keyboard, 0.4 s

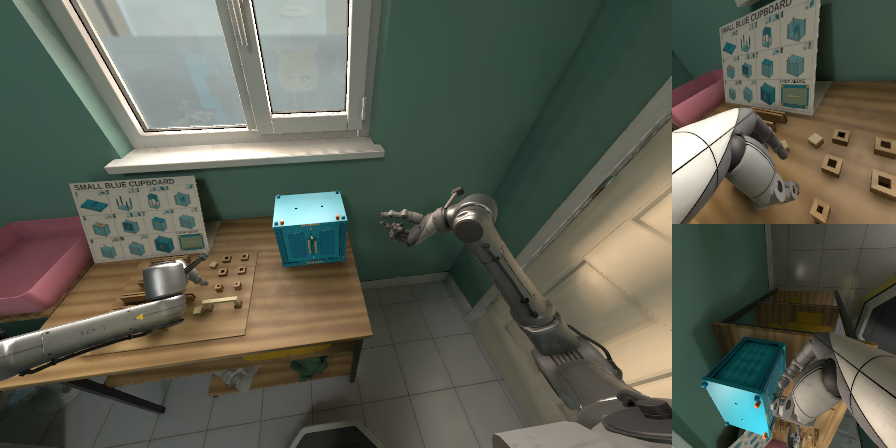R 146 439 497, -89 4 46, 3 100 -2, 7, tips 16 33 134, 17 68 136, 7 47 80, -11 43 71. L -448 632 424, 14 95 27, 83 3 -55, 20, tips 14 -26 134, 16 -76 136, 7 -47 80, -11 -43 71. Base. Head -7 42. Camera 695, 0 67 74, 100 0 0

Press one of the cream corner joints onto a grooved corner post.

L> a1 r9 w12 k1 e14 j3
